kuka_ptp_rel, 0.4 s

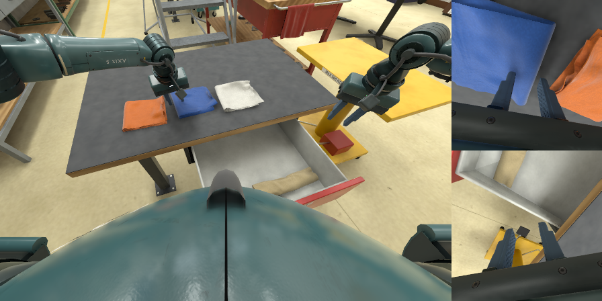R joints 110 68 -114 107 -87 73 -116, 463 -330 882, 16 7 -98, 43 89 13, 36. L joints 95 28 -110 75 -98 65 -107, 618 186 827, 32 7 -95, -38 92 -5, 35. Torso joints 307. Base. Head 0 54. Camera 102 0 1225, 58 0 -81, 0 -100 0

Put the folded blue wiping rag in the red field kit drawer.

L: PTP_REL {A1 -0.82, A2 -0.25, A3 -0.18, A4 -0.66, A5 -0.39, A6 -0.72, A7 -0.08}
